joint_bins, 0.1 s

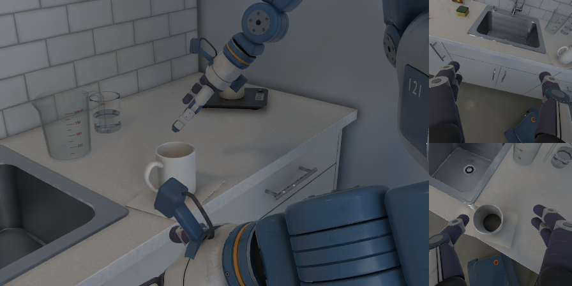R joints 167 -5 137 37 12 68, 529 -256 167, 63 -17 -76, -25 -97 1, 106, tips 0 -62 145, 12 61 147, -12 61 147. L joints 168 61 113 -7 -19 28, 594 291 208, 64 -56 -52, -59 -80 12, 126, tips 0 75 145, 12 -74 147, -12 -74 147. Torso joints 751. Camera 548 678 527, -7 -91 -42, -100 9 -1

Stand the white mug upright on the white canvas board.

128 132 126 160 131 100 216 128 128 128 128 128 128 128 128 128 128 127 128 130 129 127 255 128 128 128 128 128 128 128 128 128 128
